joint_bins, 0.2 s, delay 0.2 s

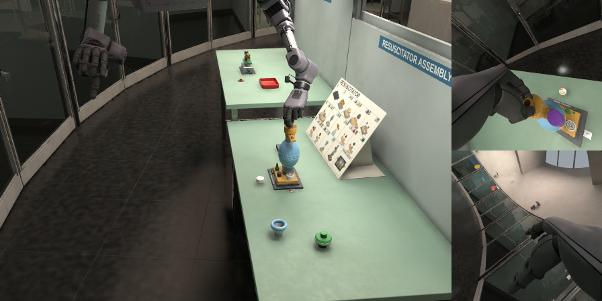R joints -20 14 135 -23 -35 16, 450 -343 611, 69 -31 -65, 71 12 69, 96, tips 15 -12 123, 26 105 124, 5 106 125, -16 106 122, -40 102 103. L joints -41 50 104 84 -38 -73, 202 407 267, 1 1 -100, -54 84 1, 13, tips 15 -32 124, 22 -60 125, 5 -59 125, -12 -43 56, -28 -41 51. Torso joints 783. Base. Camera 1490 -433 916, -82 35 -45, 40 92 -2

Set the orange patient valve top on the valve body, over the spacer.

128 128 128 128 128 128 255 128 128 128 128 128 128 128 128 128 128 128 128 128 128 128 157 108 118 97 56 72 0 128 128 128 128 128 128 128 128 128 128 128 128 128 128 128 128 128 128 128
